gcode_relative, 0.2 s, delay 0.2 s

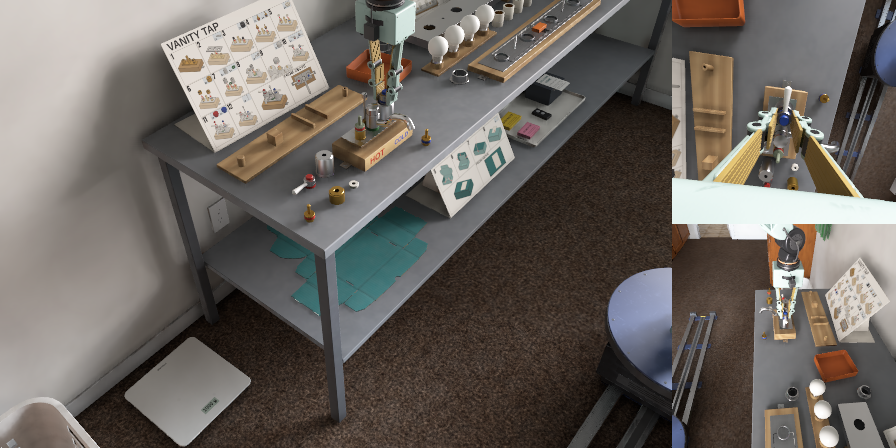R 846 389 938, 0 0 -100, -100 0 0, 27. Base. Camera -37 1519 1842, 50 -52 -69, -75 -66 -5

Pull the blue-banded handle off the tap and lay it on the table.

G91 G1 X0.0 Y0.0 Z7.0 A0.0 B0.0 C0.0 S14.9
